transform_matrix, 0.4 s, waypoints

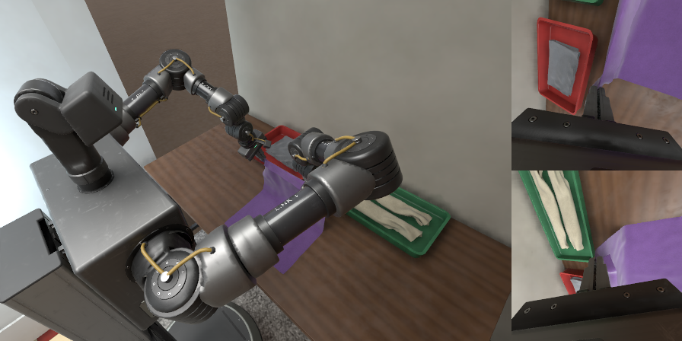R 608 -156 1035, 43 0 -90, -90 -4 -43, 2. L 593 138 1036, 43 0 -90, -90 -5 -43, 2. Base. Camera 54 -508 1755, 45 58 -68, 73 -67 -9
right matrix: 0.042 -0.901 0.433 0.608 -0.999 -0.045 0.003 -0.156 0.017 -0.432 -0.902 1.035; gripper: 0.002
left matrix: 0.044 -0.900 0.435 0.593 -0.999 -0.047 0.003 0.138 0.018 -0.434 -0.901 1.036; gripper: 0.002
base: 0.000 0.000 0.000

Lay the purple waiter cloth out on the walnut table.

right matrix: 0.046 -0.936 0.348 0.479 -0.999 -0.049 0.000 -0.163 0.017 -0.348 -0.937 0.943; gripper: 0.000
left matrix: 0.053 -0.935 0.351 0.462 -0.999 -0.054 0.008 0.129 0.012 -0.351 -0.936 0.944; gripper: 0.001
